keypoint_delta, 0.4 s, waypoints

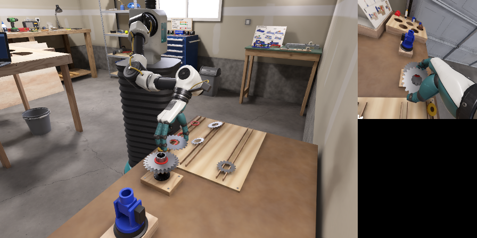R -12 380 595, 14 97 -20, -77 -2 -63, 79, tips 15 0 124, 24 96 125, 7 93 125, -10 43 56, -22 42 51. Base. Camera 1300, 0 44 90, 100 0 0

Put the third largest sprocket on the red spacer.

R473510457478502504484508547t501512501i499491501m500497500r500500501l500500500 B500500500
